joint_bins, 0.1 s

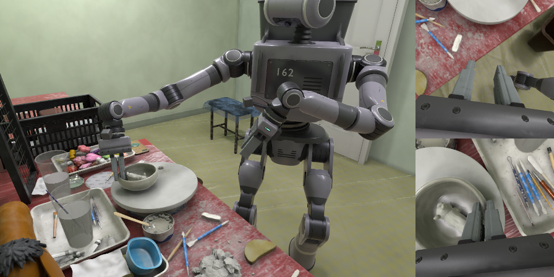R joints 47 51 -25 54 -108 79 -47, 556 -512 107, 37 25 -90, 53 -85 -2, 9. L joints 67 -1 -63 80 -112 80 -14, 447 -132 201, 5 -52 -85, -100 -9 -1, 33. Torso joints 313. Camera 1235 -35 586, -88 -24 -41, -27 96 1

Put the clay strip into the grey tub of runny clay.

128 128 128 128 128 128 128 60 128 128 128 128 128 128 128 89 128
